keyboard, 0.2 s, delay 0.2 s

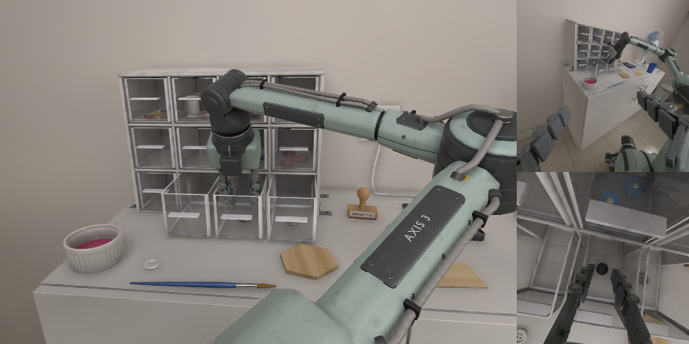R -35 281 641, 5 90 43, 99 0 -12, 34. L -477 135 270, 70 32 64, 71 -40 -58, 116. Camera 339, -1 33 95, 100 2 0

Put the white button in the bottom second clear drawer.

R> a7 r32 s21
